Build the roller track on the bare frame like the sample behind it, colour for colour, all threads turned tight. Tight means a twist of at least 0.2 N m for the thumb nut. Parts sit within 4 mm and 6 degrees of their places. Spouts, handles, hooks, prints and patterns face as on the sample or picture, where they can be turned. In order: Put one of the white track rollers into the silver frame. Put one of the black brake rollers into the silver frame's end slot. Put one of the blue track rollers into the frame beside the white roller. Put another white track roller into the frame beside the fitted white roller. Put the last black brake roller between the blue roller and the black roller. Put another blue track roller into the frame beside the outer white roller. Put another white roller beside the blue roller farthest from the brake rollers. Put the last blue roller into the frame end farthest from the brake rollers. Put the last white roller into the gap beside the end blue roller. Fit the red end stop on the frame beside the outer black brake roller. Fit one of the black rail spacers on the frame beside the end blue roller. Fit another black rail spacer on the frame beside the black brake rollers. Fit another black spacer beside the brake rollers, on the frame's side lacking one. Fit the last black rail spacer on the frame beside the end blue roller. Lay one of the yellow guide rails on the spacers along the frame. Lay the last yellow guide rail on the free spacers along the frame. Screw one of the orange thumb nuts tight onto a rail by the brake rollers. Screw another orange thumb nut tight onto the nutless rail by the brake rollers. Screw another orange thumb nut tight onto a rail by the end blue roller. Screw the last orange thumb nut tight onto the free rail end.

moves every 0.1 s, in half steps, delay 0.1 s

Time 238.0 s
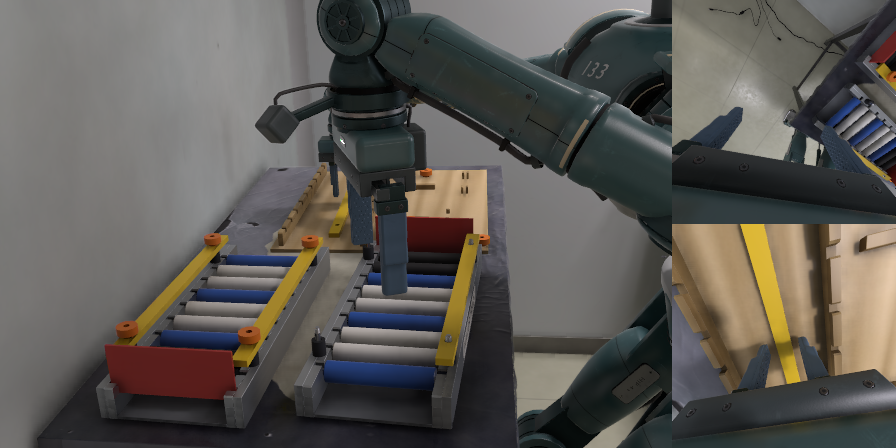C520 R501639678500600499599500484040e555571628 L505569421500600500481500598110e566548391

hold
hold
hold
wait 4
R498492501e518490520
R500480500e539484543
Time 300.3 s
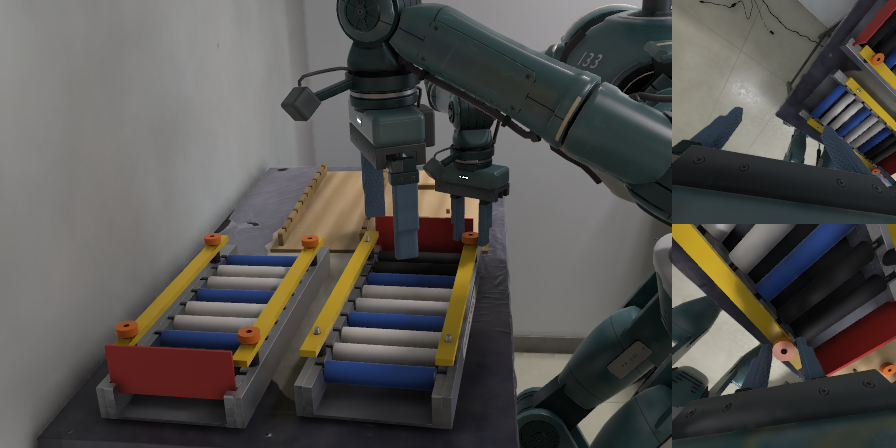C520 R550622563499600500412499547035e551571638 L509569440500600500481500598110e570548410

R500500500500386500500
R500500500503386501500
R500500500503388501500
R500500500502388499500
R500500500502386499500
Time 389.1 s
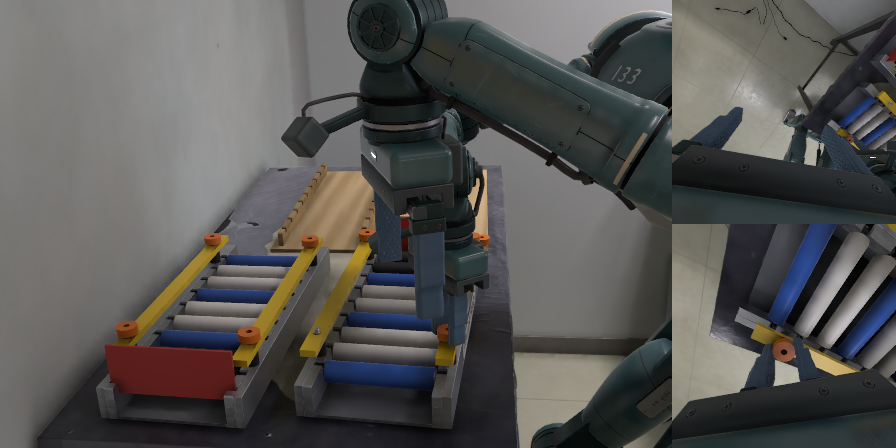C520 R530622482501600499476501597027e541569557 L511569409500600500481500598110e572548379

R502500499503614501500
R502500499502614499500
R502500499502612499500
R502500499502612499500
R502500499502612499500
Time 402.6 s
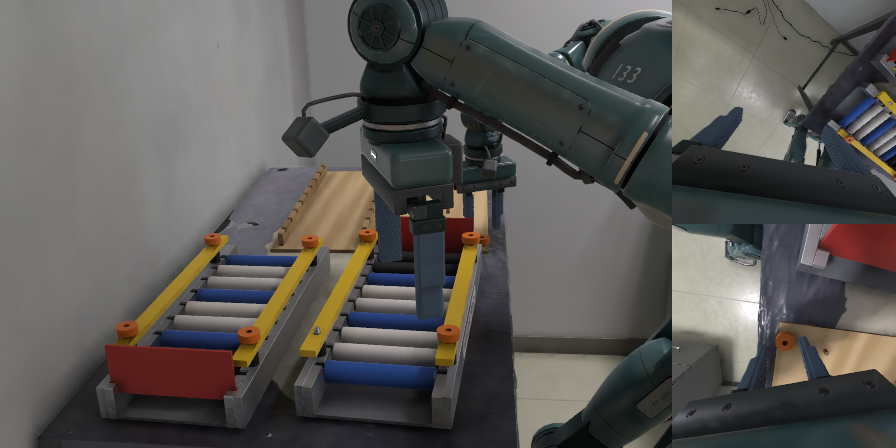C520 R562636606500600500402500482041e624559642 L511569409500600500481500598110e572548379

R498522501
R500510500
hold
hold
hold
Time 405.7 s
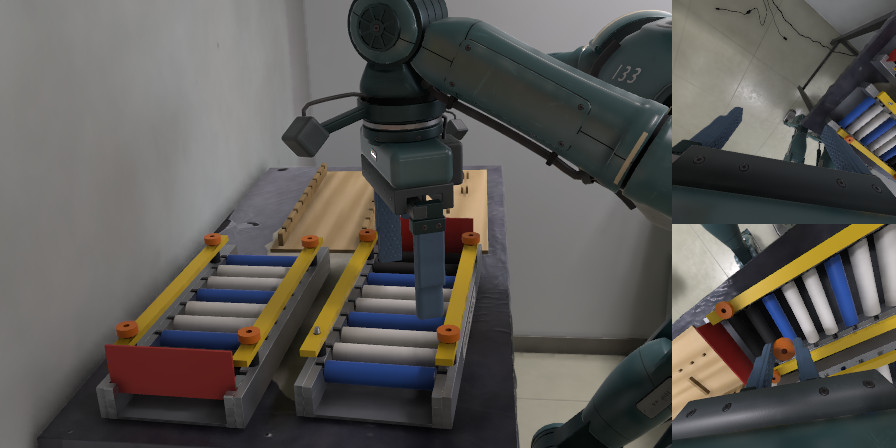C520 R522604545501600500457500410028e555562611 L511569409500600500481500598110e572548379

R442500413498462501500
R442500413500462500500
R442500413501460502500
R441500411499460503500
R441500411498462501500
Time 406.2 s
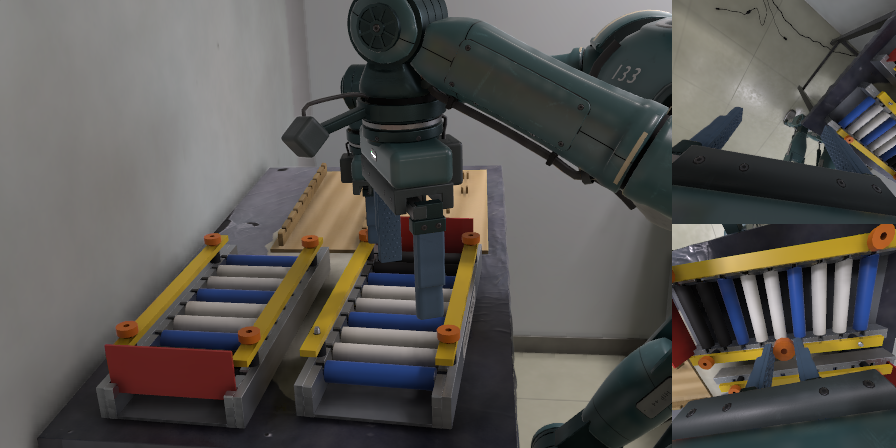C520 R507604522501600500492500400028e542560587 L511569409500600500481500598110e572548379

R442500413498462501500
R442502413499460503500
R440504414499462503500
R443508419501464502500
R451512431501470502500
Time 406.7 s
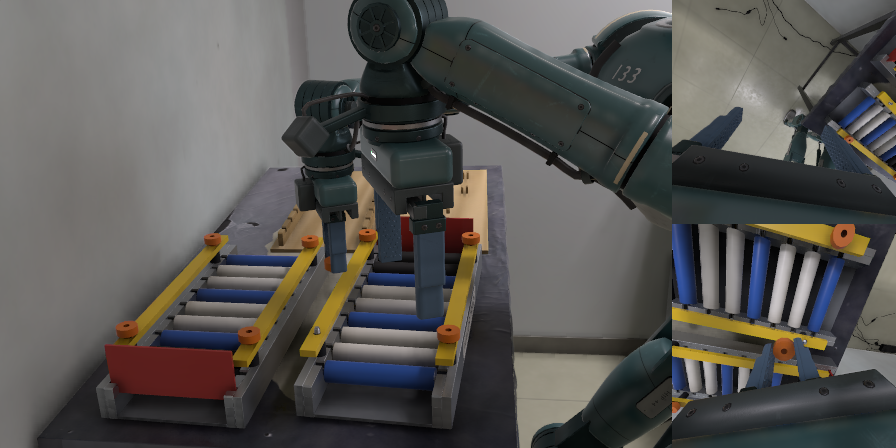C520 R491605497501600500529500404028e540557556 L511569409500600500481500598110e572548379

R467516456499480503500
R483518482498490501500
R494514497498496501500
R497508499
hold
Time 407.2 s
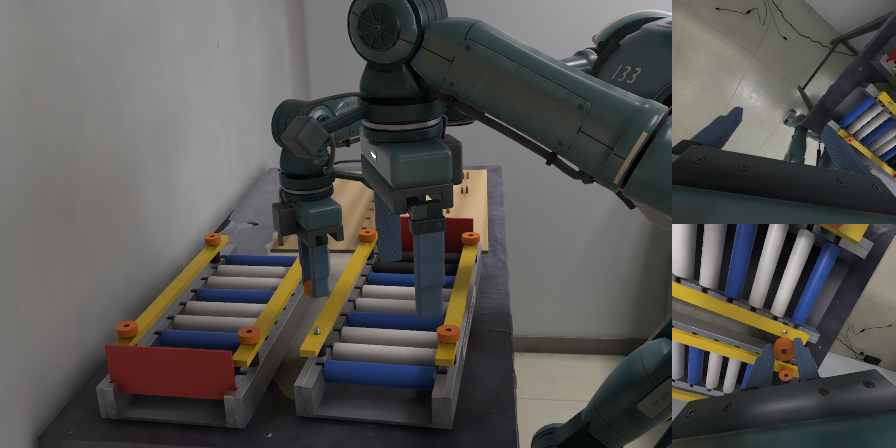C520 R488608493500600500536499407028e542557545 L511569409500600500481500598110e572548379

R498500501
hold
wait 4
R500512500
R500528500
R500548500
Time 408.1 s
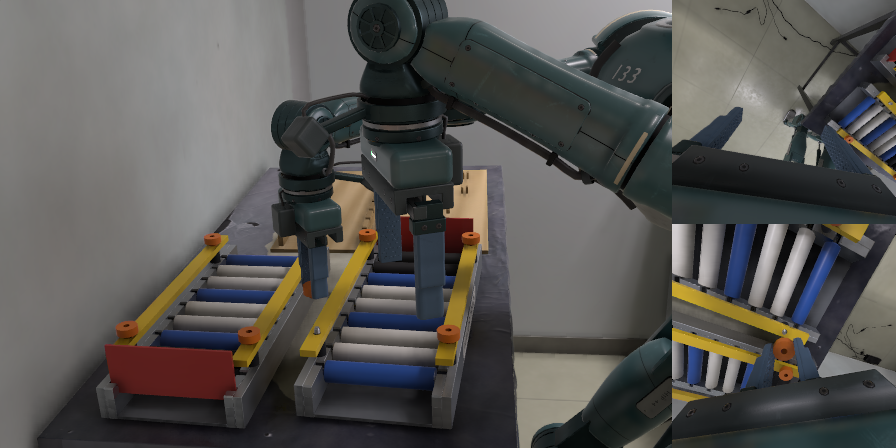C520 R488610493500600500535499406028e542559545 L511569409500600500481500598110e572548379

R500556500499500498500
R502548499
R501530497498506501500
R501514497500536500500
R501504497500572500500
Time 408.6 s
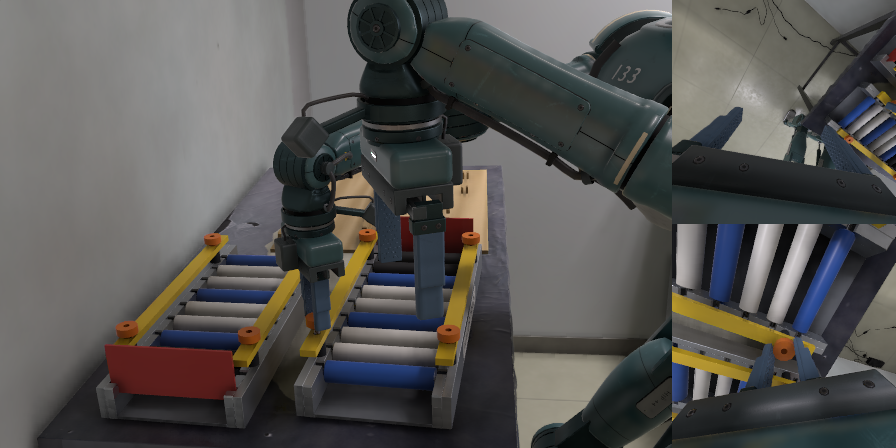C520 R488620493501600499531499405027e542564545 L511569409500600500481500598110e572548379

R502504499500598500500
R502504499500610500500
R500504500500614500500
R500504500500616500500
R500504500500618500500
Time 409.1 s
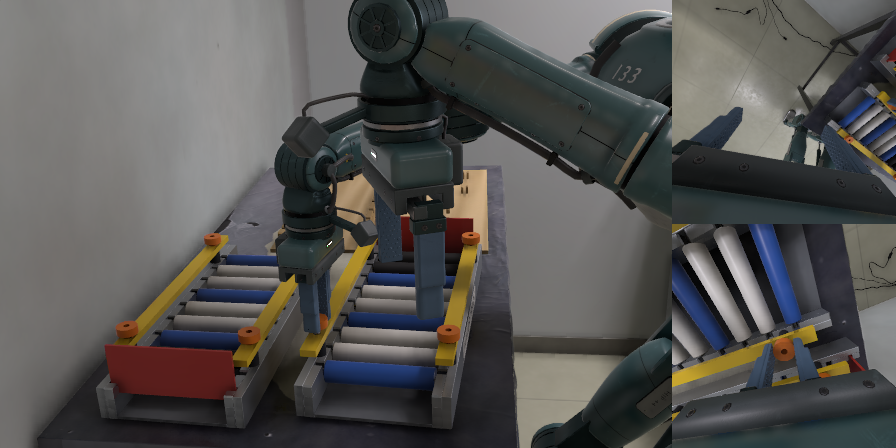C520 R488621492500600499445499417027e542564545 L511569409500600500481500598110e572548379

R500504500500618500500
R500504500500616500500
R500504500499616498500
R501504502499616498500
R501504502500618500500
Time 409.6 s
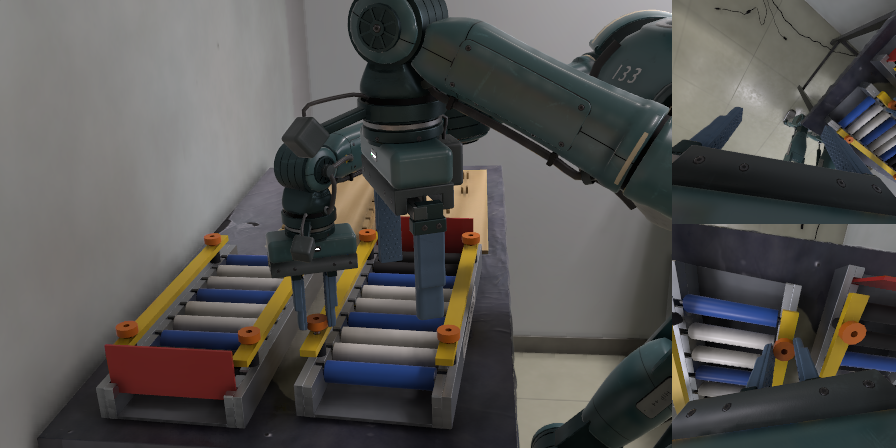C520 R488621492500600499401501516027e542564544 L511569409500600500481500598110e572548379

R501504502500618500500
R503504501499616498500
R503504501499616498500
R503504501502616499500
R503504501501616497500e503510496
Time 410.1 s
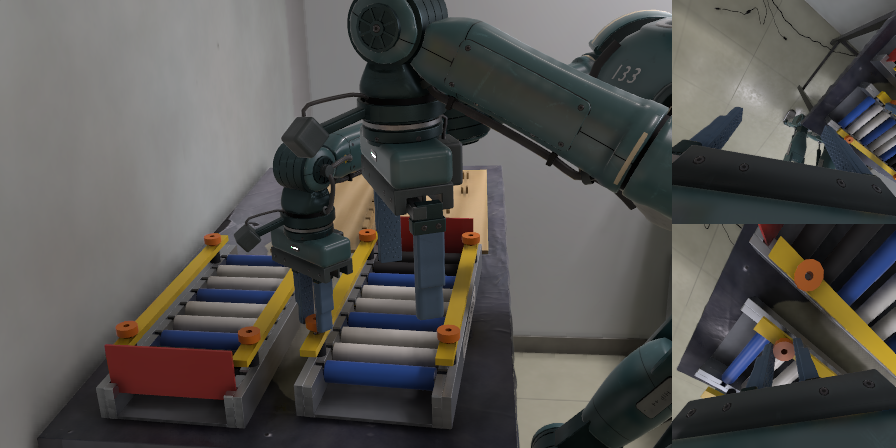C520 R487621493500600499454501589027e543564544 L511569409500600500481500598110e572548379

R503504501499616498500
R504504500499616498500
R504504500499618498500
R504504500499618498500
R504504498499616498500
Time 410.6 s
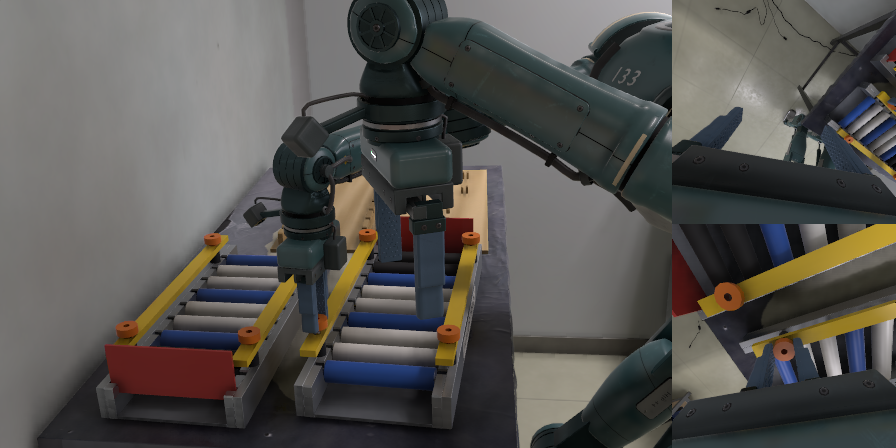C520 R487621493500600499553501585027e542566544 L511569409500600500481500598110e572548379

R504502498499616498500
R504502498499616498500
R504504498500616500500
R504504498500614500500
R503504496498608501500
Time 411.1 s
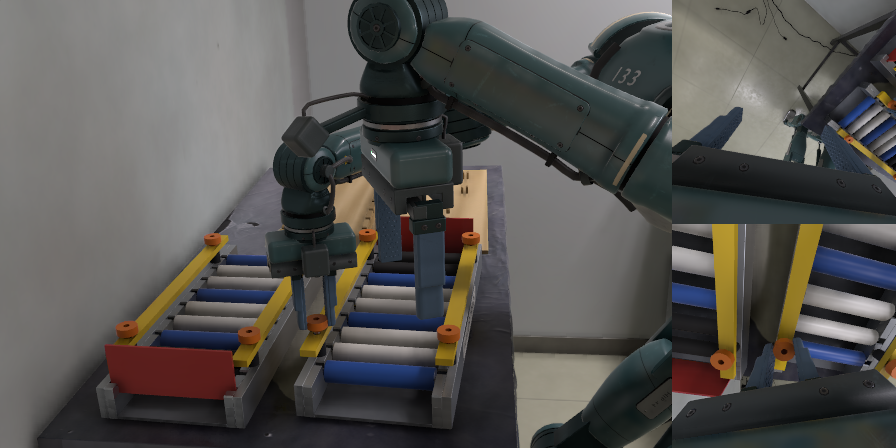C520 R488621493501600500600499498027e543566544 L511569409500600500481500598110e572548379

R503504496498594501500e502514499
R503502496500558500500
hold
hold
hold
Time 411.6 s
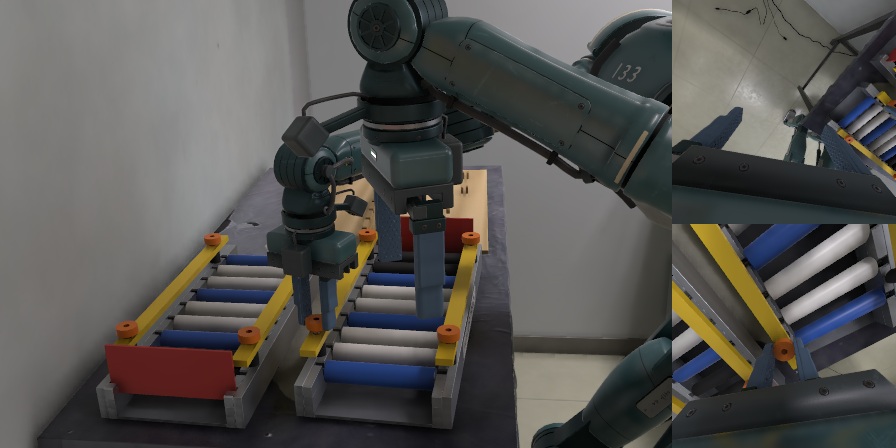C520 R488621493501600500584499446027e543568544 L511569409500600500481500598110e572548379

R500500500
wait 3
R501502497500464500510
R501502497500426500509
R501502497499402498500
R499500498497394499500
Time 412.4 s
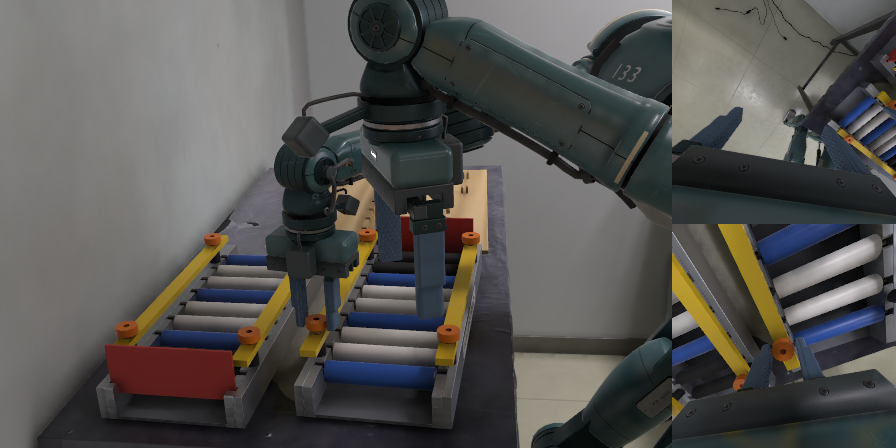C520 R488621493501600500597499478036e543567543 L511569409500600500481500598110e572547379

R500500500498390501500
R500500500500388500500
R498500501500388500500
R499500498500386500500
R500502500500388500500
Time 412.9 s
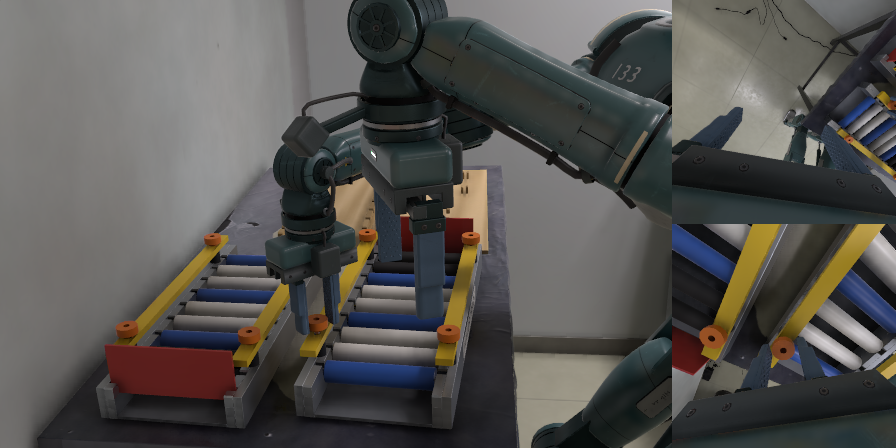C520 R488621493501600499572500570036e543566544 L511569409500600500481500598110e572547379

R500500500500388500500
R500500500498388501500
R500500500498388501500
R500500500500388500500
R500500500500386500500
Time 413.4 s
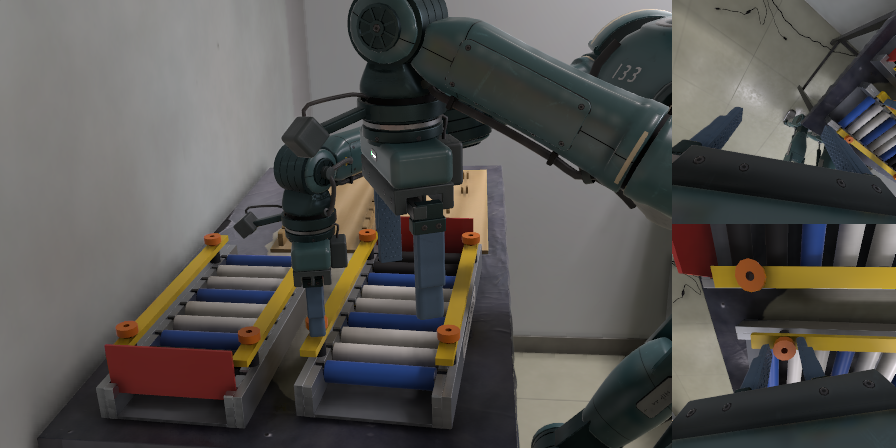C520 R488621493501600499469501595036e543565544 L511569409500600500481500598110e572547379

R500500500500386500500
R499500503500388500500
R500500500500388500500
R500500500500388500500
R500500500500388500500
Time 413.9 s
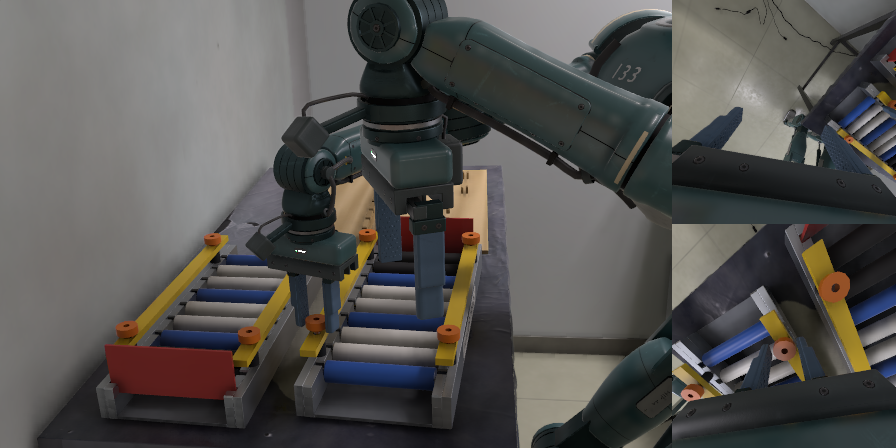C520 R488621493501600499406501534036e543564544 L511569409500600500481500598110e572547379

R500500500500388500500
R500500500500388500500
R500500500499388498500
R500500500499388498500
R500500500500386500500
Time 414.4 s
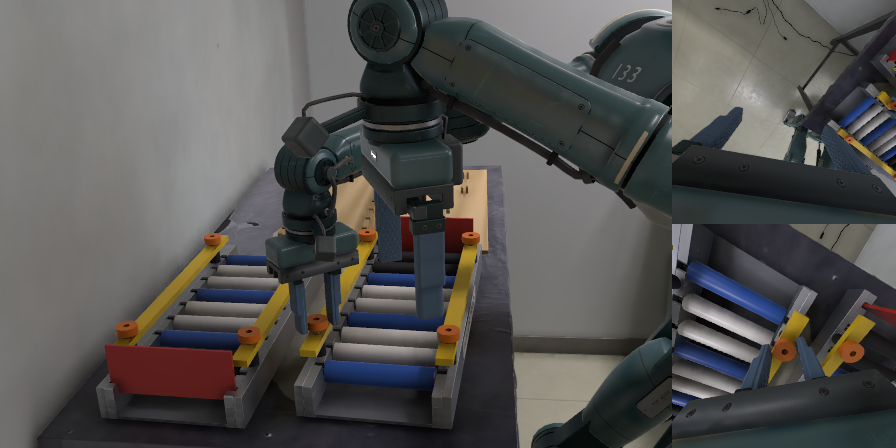C520 R488621493501600499421501438036e542564544 L511569409500600500481500598110e572547379

R500500500498386501500
R500500500500388500500
R500500500500388500500
R500500500500390500500
R500500500500396500500
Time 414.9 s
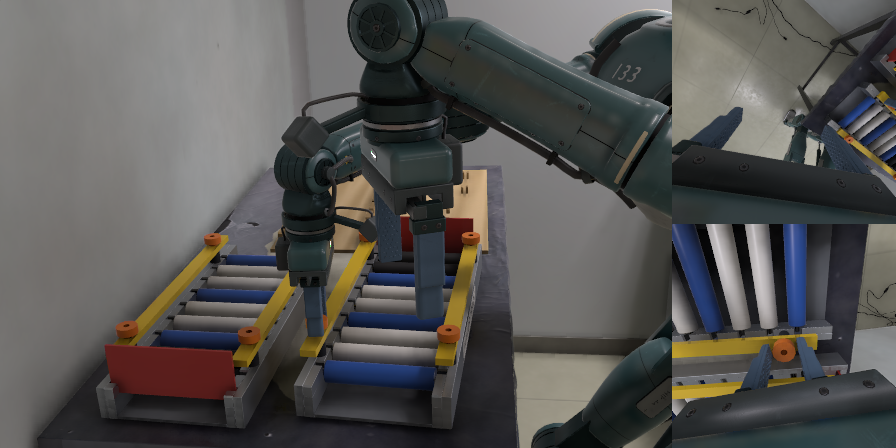C520 R488621493501600499511499401036e542563545 L511569409500600500481500598110e572547379

R500500500500410500500
R500500500500446500500
R500500500500486500488
R500500500500532500500
R500500500500570500500e500510496
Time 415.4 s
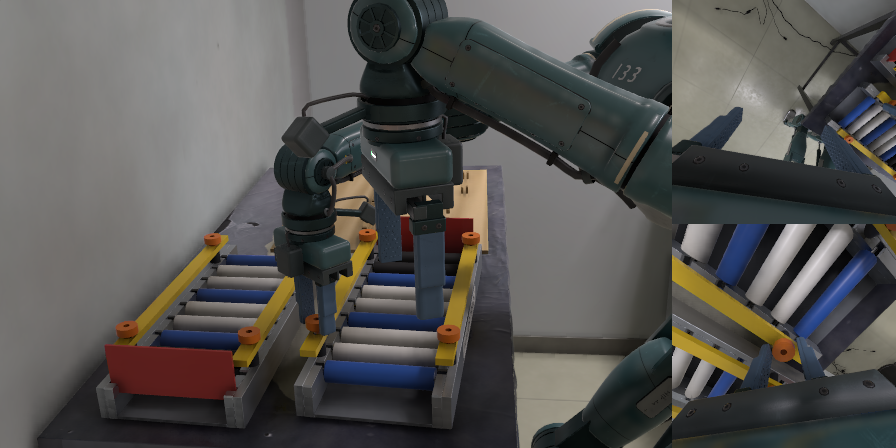C520 R488621493501600499556499417030e542563545 L511569409500600500481500598110e572547379

R502500499500596500500
R502500499500608500500
R502500499500612500493
R502500499500614500504
R502500499500614500500
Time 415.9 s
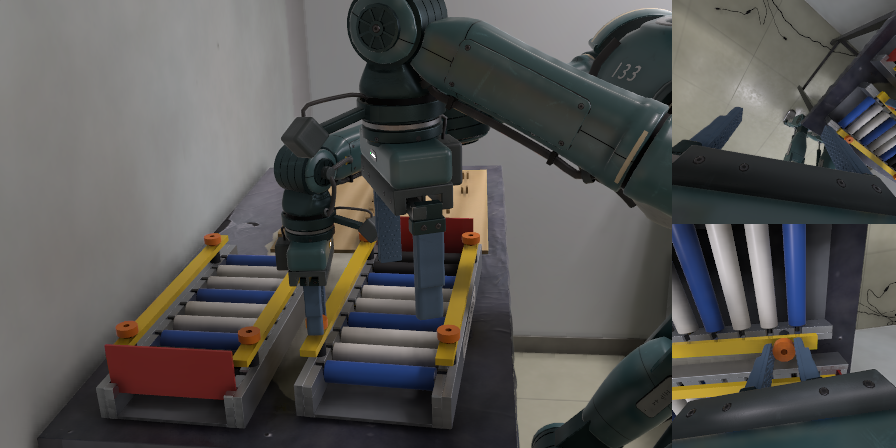C520 R488621493501600499470499405028e542564544 L511569409500600500481500598110e572547379

R502500499500614500500
R502500499500612500500
R502500499500612500500
R502500499500614500500
R502500499500614500500
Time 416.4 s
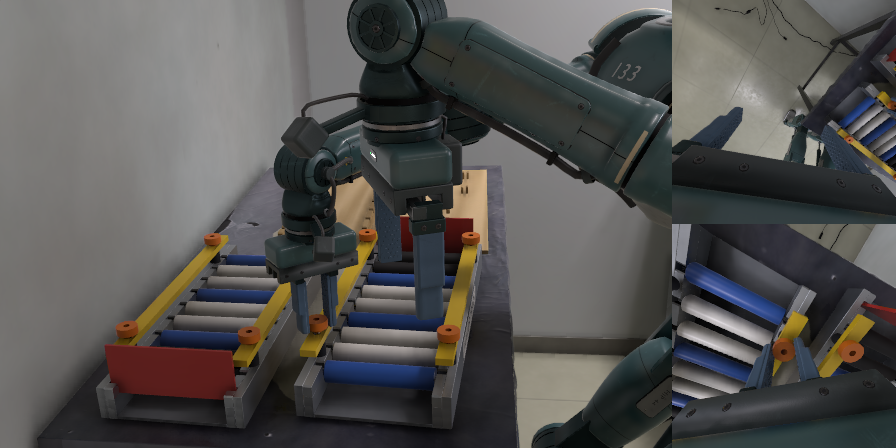C520 R488621493501600499403500475028e543565544 L511569409500600500481500598110e572547379

R502500499500614500500
R502500499500612500500
R502500499500612500500
R503500501500612500500
R503500501500614500500
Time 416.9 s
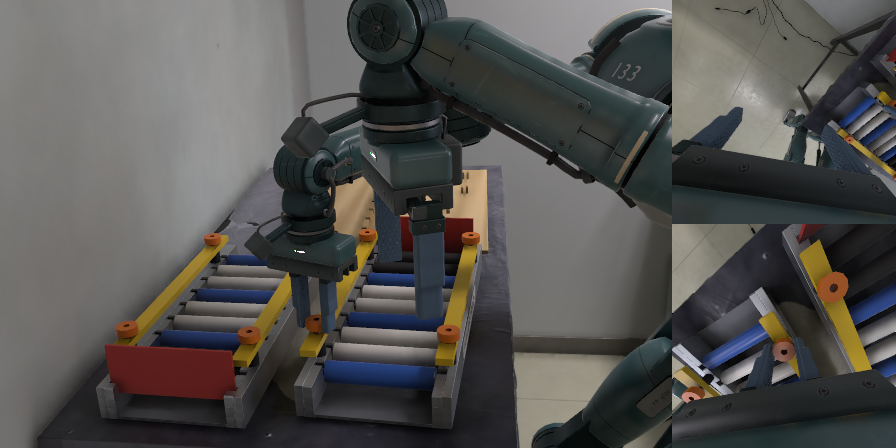C520 R488621493501600499428501570028e543565544 L511569409500600500481500598110e572547379

R502500499500614500500
R504500498500614500500
R504500498500612500500
R504500498500612500500
R504500498500614500500
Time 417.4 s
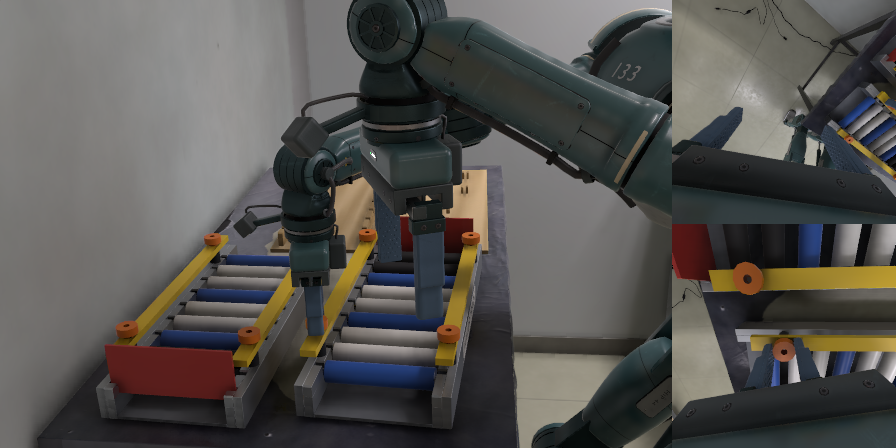C520 R488622493500600499522501598028e543565544 L511569409500600500481500598110e572547379

R504500498499614498500
R504500498499612498500e501510497
R504500498500612500500
R504500498500614500500
R504500498499614498500
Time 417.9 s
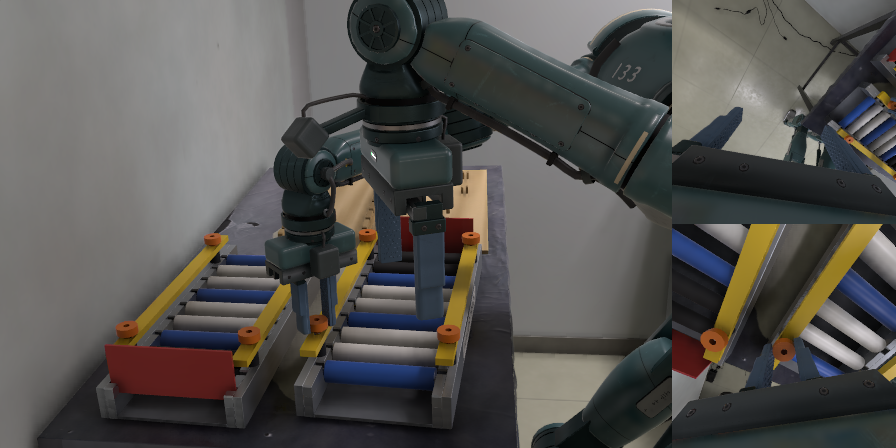C520 R488622493500600499595500533028e543567544 L511569409500600500481500598110e572547379

R503500496499612498500
R503500496499604498500
R503500496500590500500
R501500497500554500500
hold
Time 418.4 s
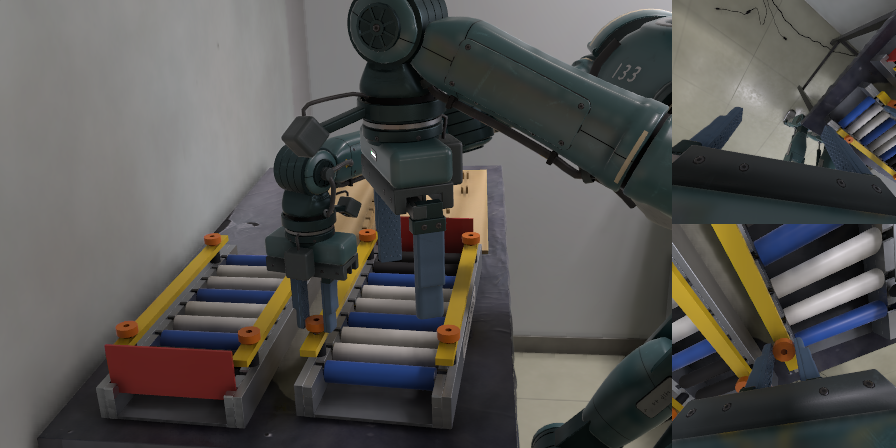C520 R488622493501600500584499446028e543567543 L511569409500600500481500598110e572547379

hold
R501500497499500498500
hold
hold
R501500497498462501510
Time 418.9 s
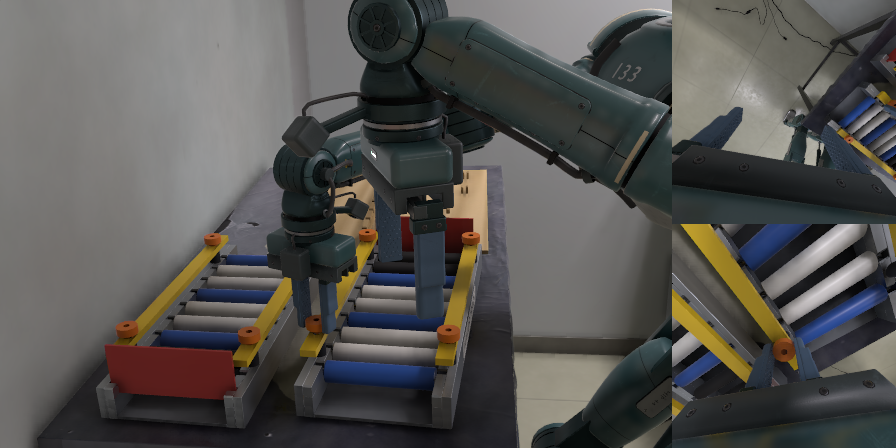C520 R488622493501600500582499443028e543567543 L511569409500600500481500598110e572547379

R501500497498424501507
R501500502499402498500
R501500502501392497500
R500500500500388500500
R499498498498388501500
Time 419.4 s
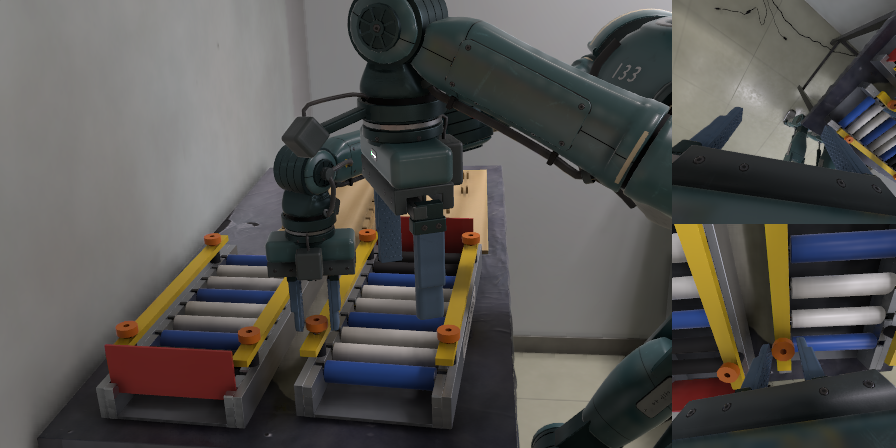C520 R488622493501600499599499513035e543567544 L511569409500600500481500598110e572547379

R500498500500386500500
R500500500500386500500
R500500500500386500500
R498500501500388500500
R500500500500388500500
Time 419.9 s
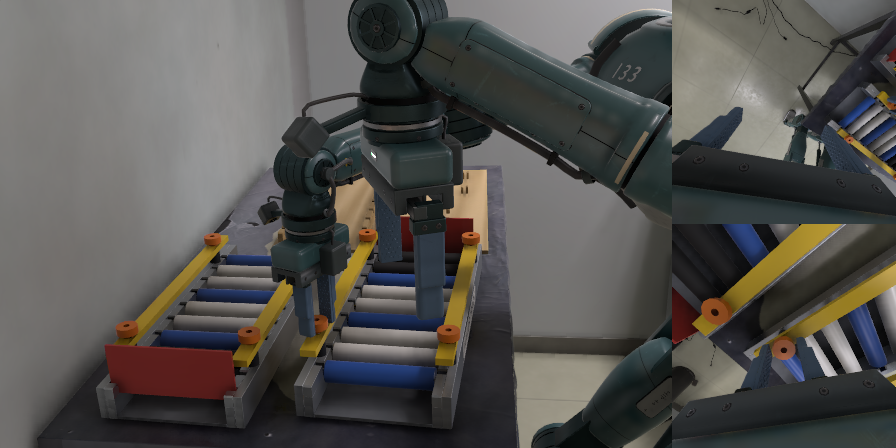C520 R488621493501600499531500595035e543565543 L511569409500600500481500598110e572547379

R500500500498388501500
R500500500498386501500
R500500500500386500500
R500500500500386500500
R500500500500388500500
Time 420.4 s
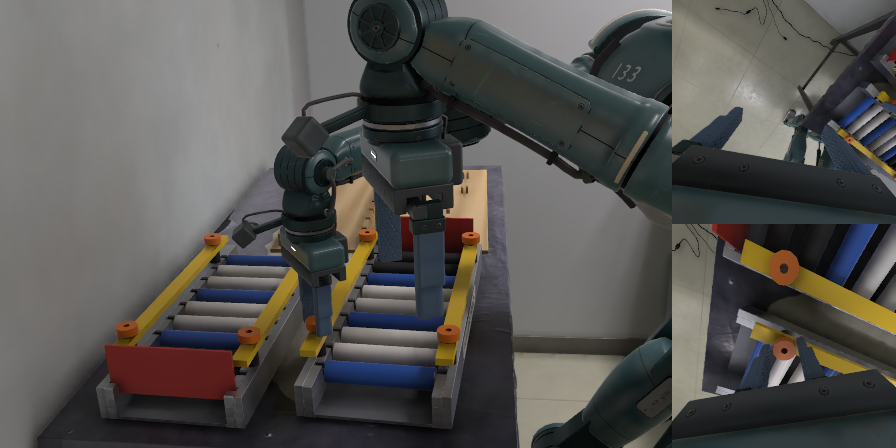C520 R488621492501600499443501582035e543565544 L511569409500600500481500598110e572547379

R500500500500388500500
R500500500500386500500
R500500500500386500500
R500500500500388500500
R500500500500388500500
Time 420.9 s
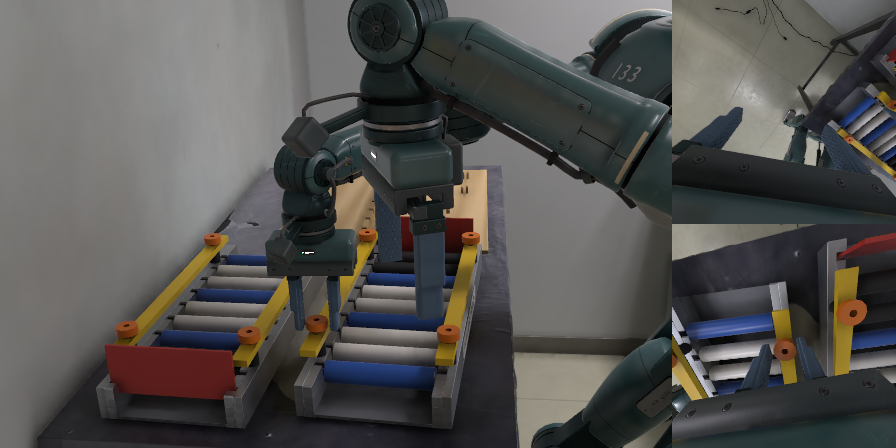C520 R488621493501600499400501495035e542564544 L511569409500600500481500598110e572547379

R500500500500386500500
R500500500500386500500e501506502
R500500500499388498500
R500502500499388498500
R500500500500386500500
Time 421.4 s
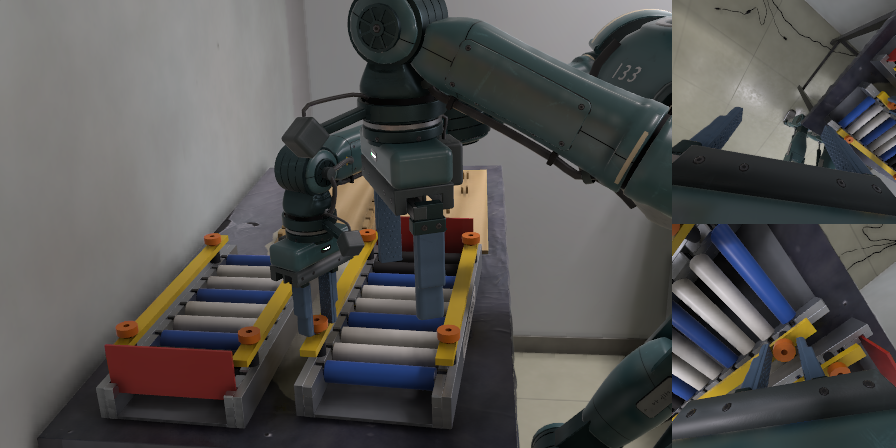C520 R488622493501600499451500413035e543564544 L511569409500600500481500598110e572547379

R500500500500386500500
R500500500500388500500
R500500500500396500500
R500500500500410500500
R500500500500444500500
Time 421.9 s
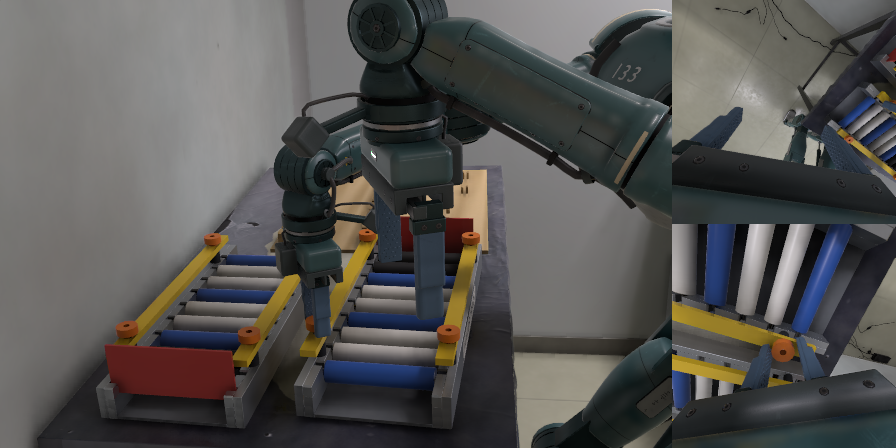C520 R488622493501600499545499411035e542564544 L511569409500600500481500598110e572547379

R500500500500484500486
R500500500500534500500
R500500500500572500500
R502500499500596500500
R502500499500608500500
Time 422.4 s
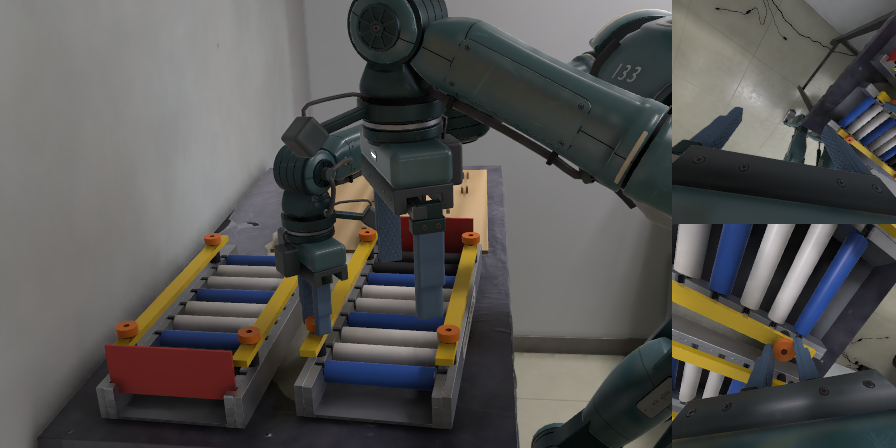C520 R488622493501600499529499404027e542564544 L511569409500600500481500598110e572547379

R502500499500612500492
R502500499500614500500
R502500499500614500500
R502500499500612500500
R502500499500612500500
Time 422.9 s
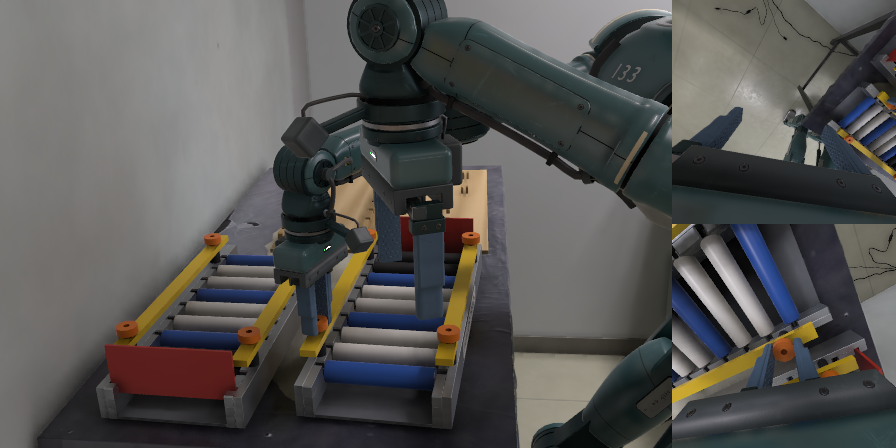C520 R488622493501600499434500425027e542564544 L511569409500600500481500598110e572547379

R502500499500614500500
R502500499500614500500
R502500499500612500500e501508502
R502500499500612500500
R502500499500614500500
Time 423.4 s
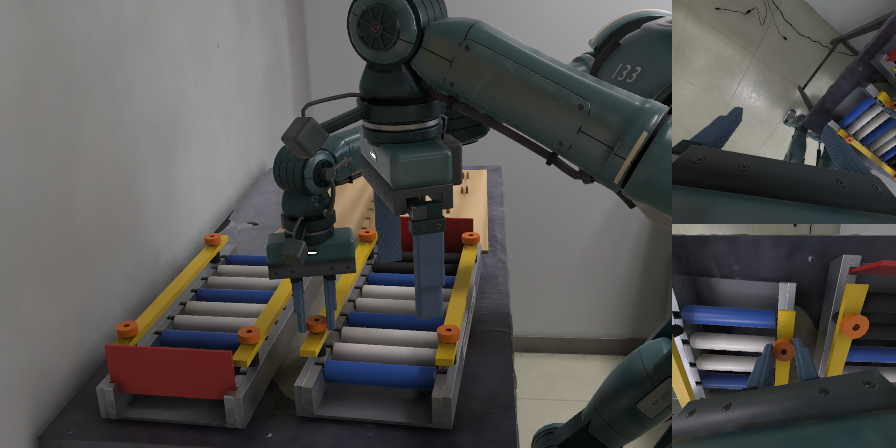C520 R488622493501600499403501526027e543565544 L511569409500600500481500598110e572547379

R502500499500614500500
R502500499500614500500
R502500499502612499500
R502500499502612499500
R502500499500614500500
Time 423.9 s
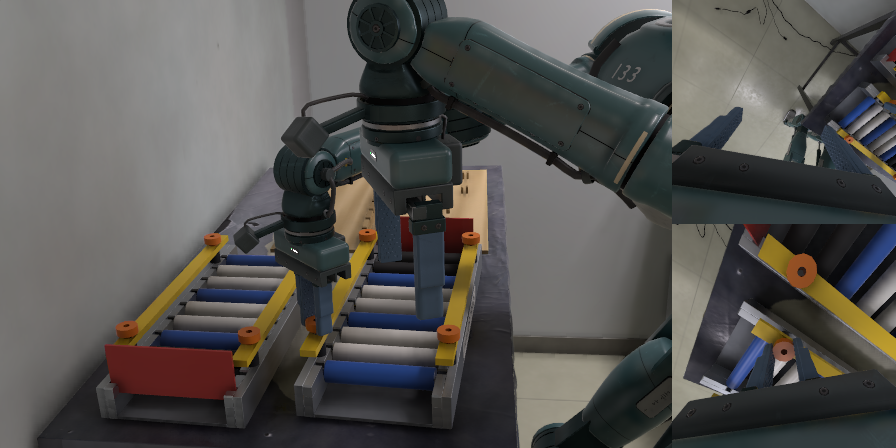C520 R488622493501600499471501596027e543565544 L511569409500600500481500598110e572547379

R502500499500614500500
R504500498500614500500
R504500498500612500500
R504500498499612498500
R504500498499614498500e501508497
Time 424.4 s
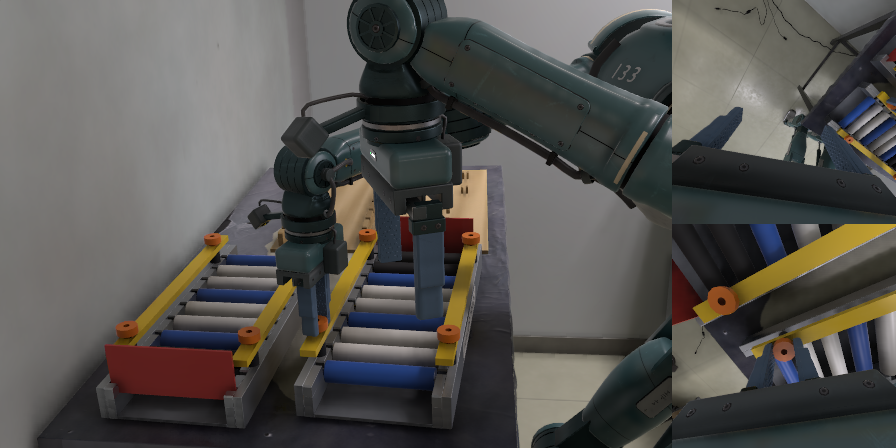C520 R488622493500600499559500581027e543566544 L511569409500600500481500598110e572547379

R504500498500614500500
R504500498500612500500
R504500498499612498500
R503500496499612498500
R503500496500604500500
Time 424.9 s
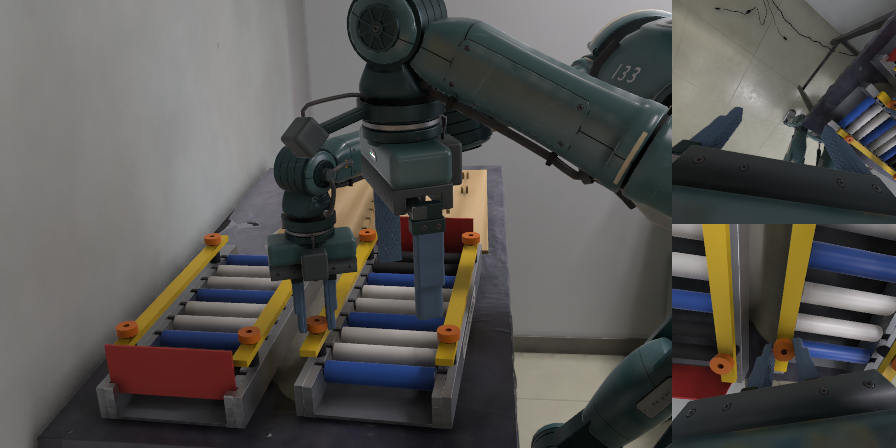C520 R488622493501600499600499492026e543567544 L511569409500600500481500598110e572548379

R501500497500590500500
R501500497499556498500
hold
hold
hold
